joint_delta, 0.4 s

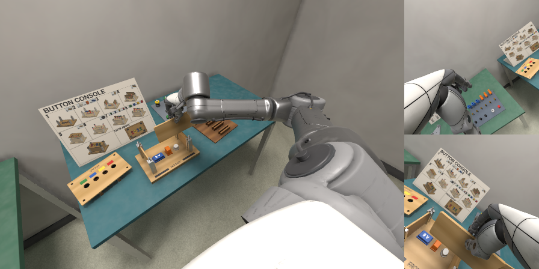R joints 31 64 -39 130 35 -77 60, 592 -284 1043, 6 0 -100, 100 8 6, 1, tips 18 44 132, 23 62 135, 5 60 133, -11 43 71. L joints -13 88 69 123 102 -105 30, 367 530 1380, 0 0 -100, -100 0 0, 104, tips 9 10 133, 25 -112 135, 7 -113 135, -11 -113 131. Torso joints 814. Base. Head -38 47. Camera 116 -48 1513, 53 -42 -73, -62 -79 0

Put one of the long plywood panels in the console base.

R521431436525432436551499t503513495i500493498m500495498r500500500 L500499501500501500500500 B500500500 E501500
